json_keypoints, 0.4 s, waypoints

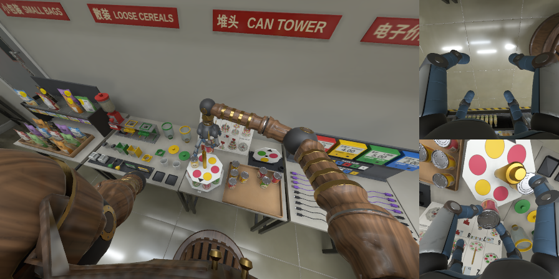R 654 156 235, -1 -1 -100, 48 88 -1, 46, tips 0 -33 178, 115 0 177, 1 33 178, -116 0 177. L 79 782 26, 0 0 -100, 64 -77 0, 120, tips 0 70 179, 69 0 179, 0 -69 179, -69 0 179. Base. Camera 112 22 934, 63 15 -76, 23 -97 0
{"right": {"points": [654.8, 156.8, 354.7, 638.1, 126.8, 235.1, 669.6, 184.8, 234.3], "thumb": [0.0, -32.6, 178.2], "index": [115.2, 0.4, 176.7], "middle": [0.6, 33.0, 178.5], "ring": [-115.6, -0.1, 176.6]}, "left": {"points": [79.6, 782.4, 146.4, 124.3, 728.4, 26.5, 34.3, 835.7, 26.4], "thumb": [0.0, 70.2, 179.1], "index": [69.4, 0.0, 179.0], "middle": [0.0, -69.4, 179.1], "ring": [-69.4, 0.0, 179.0]}, "base": [0.0, 0.0, 0.000]}

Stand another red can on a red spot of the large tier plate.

{"right": {"points": [619.4, 190.7, 305.5, 610.1, 166.7, 185.6, 627.5, 214.7, 185.4], "thumb": [0.0, -18.6, 172.2], "index": [115.3, 0.4, 176.6], "middle": [-0.3, 12.0, 168.4], "ring": [-115.7, -0.1, 176.5]}, "left": {"points": [79.8, 782.5, 146.4, 124.7, 728.2, 26.5, 34.3, 836.0, 26.3], "thumb": [0.0, 70.0, 179.1], "index": [69.8, 0.0, 179.1], "middle": [0.0, -69.8, 179.1], "ring": [-69.8, 0.0, 179.1]}, "base": [-0.1, 0.0, 0.000]}
